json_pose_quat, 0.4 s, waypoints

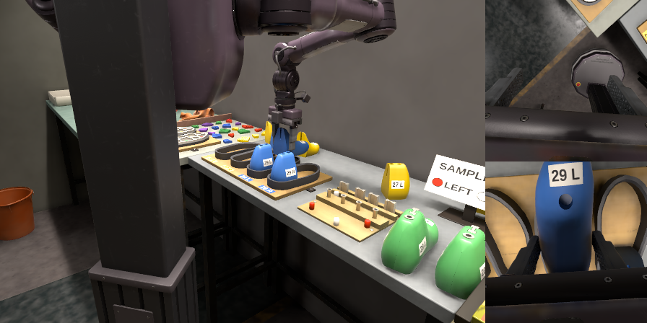R 481 -190 100, 0 -1 -100, -63 -78 1, 66. L 483 358 329, 0 0 -100, 0 -100 0, 110. Base. Camera -569 -302 430, 91 22 -35, 23 -97 0
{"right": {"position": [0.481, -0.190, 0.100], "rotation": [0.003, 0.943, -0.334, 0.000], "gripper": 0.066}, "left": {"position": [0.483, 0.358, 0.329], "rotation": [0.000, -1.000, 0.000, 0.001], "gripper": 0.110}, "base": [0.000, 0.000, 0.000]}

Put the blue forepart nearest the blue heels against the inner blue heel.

{"right": {"position": [0.457, -0.160, 0.093], "rotation": [0.000, 0.939, -0.343, 0.002], "gripper": 0.056}, "left": {"position": [0.482, 0.358, 0.329], "rotation": [0.001, -1.000, 0.000, 0.000]}}
